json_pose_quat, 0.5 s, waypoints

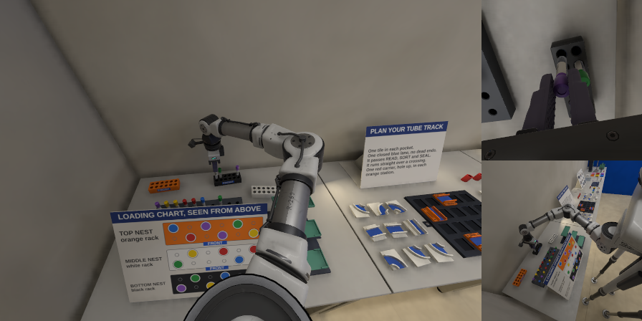R 792 177 918, -1 2 -100, 96 28 0, 15. Base. Camera 253 8 1465, 74 7 -67, 9 -100 0
{"arm": {"position": [0.792, 0.177, 0.918], "rotation": [0.008, -0.598, -0.801, -0.006], "gripper": 0.015}, "base": [0.000, 0.000, 0.000]}

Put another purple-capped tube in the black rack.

{"arm": {"position": [0.791, 0.179, 0.887], "rotation": [0.008, -0.594, -0.805, -0.005], "gripper": 0.012}}
